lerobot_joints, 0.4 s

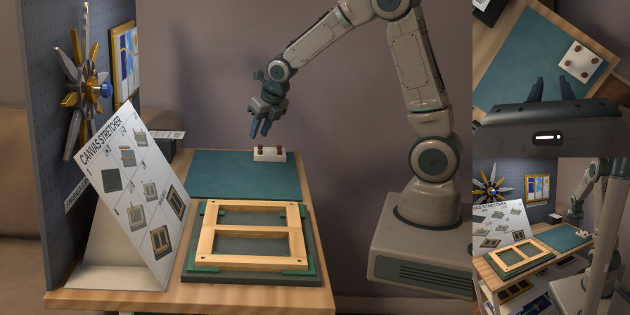R joints 5 15 -8 115 -10 28 -153, 553 -135 913, 35 -20 -92, -52 -85 -1, 32. Torso joints 408. Camera 60 1344 1386, 33 -88 -33, -93 -36 2
{"j1.pos": 5.0, "j2.pos": 15.0, "j3.pos": -8.4, "j4.pos": 115.4, "j5.pos": -9.7, "j6.pos": 27.5, "j7.pos": -153.4, "grip.pos": 29, "t1.pos": 407.5}

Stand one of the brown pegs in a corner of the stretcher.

{"j1.pos": 6.4, "j2.pos": 21.4, "j3.pos": -12.7, "j4.pos": 111.8, "j5.pos": -11.6, "j6.pos": 24.4, "j7.pos": -148.3, "grip.pos": 29, "t1.pos": 407.5}
